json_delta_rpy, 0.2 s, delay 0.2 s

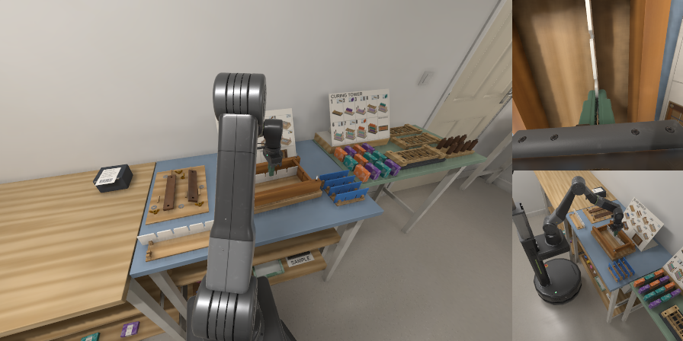R 556 -269 933, 0 0 -100, 100 5 0, 3. Base. Camera -85 -24 1491, 76 -20 -62, -26 -97 0

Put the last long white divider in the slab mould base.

{"arm": {"position": {"x": -0.7, "y": -0.2, "z": 1.6}, "grip": 0.22}}
